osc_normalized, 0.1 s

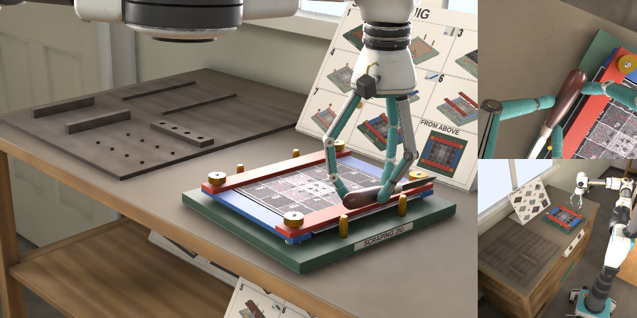R 378 -647 94, 0 -1 -100, 41 91 -1, 45, tips 0 -9 200, 36 19 199, -33 18 199. Base. Camera -529 -984 508, 80 49 -36, 52 -85 0

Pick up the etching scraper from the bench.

[0.030, 0.137, 0.002, -0.003, -0.002, -0.013, 0.66, 0.000, 0.000, 0.000, 0.000, 0.000, 0.000, 0.000, 0.000, 0.000, 0.000, 0.000, 0.000]
